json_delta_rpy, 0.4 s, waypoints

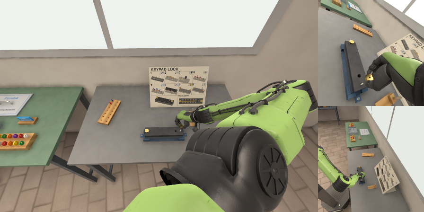R 292 -442 122, 0 0 -100, 100 3 0, 16, tips 15 32 124, 24 64 125, 6 61 126, -11 43 56. Base. Head -46 52. Camera 105 -55 824, 43 -45 -78, -72 -70 0

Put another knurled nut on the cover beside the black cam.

{"arm": {"position": {"x": -1.5, "y": 0.0, "z": 0.5}, "grip": 0.01, "thumb": {"thumb_x": 1.1, "thumb_y": 12.8, "thumb_z": -3.7}, "index": {"index_x": -1.4, "index_y": -7.1, "index_z": -2.0}, "middle": {"middle_x": 1.0, "middle_y": -5.0, "middle_z": -2.0}, "ring": {"ring_x": 0.0, "ring_y": 0.0, "ring_z": -0.1}}, "base": {"forward": 0.3, "left": 0.0, "turn_left": -0.1}}
